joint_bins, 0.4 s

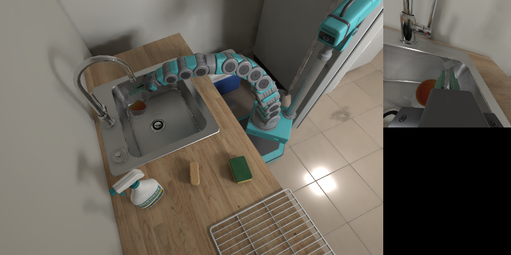R joints 47 8 10 14 -24 11 -12, 405 -696 188, 44 -81 -38, -78 -56 27, 10. Torso joints 198. Camera 896 -94 983, -43 -25 -87, -37 93 -9

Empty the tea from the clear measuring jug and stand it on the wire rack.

132 123 128 138 112 114 93 1 128
